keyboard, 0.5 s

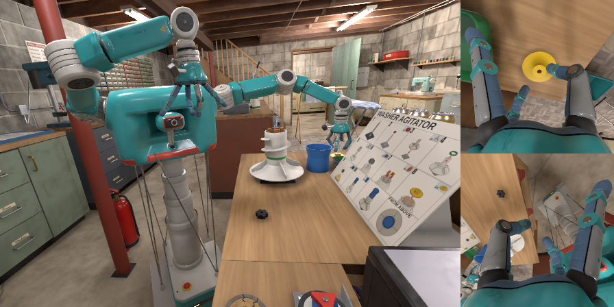R -103 59 596, 1 100 0, -49 1 87, 31, tips 0 -22 124, 92 0 113, 0 22 123, -95 0 110. L 524 326 1012, -1 100 0, -82 -1 57, 43, tips 0 28 123, 90 0 114, 0 -28 123, -96 0 109. Base. Camera 380, -2 30 95, 100 8 0

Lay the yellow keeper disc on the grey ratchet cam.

L> d2 f8 w3 x1
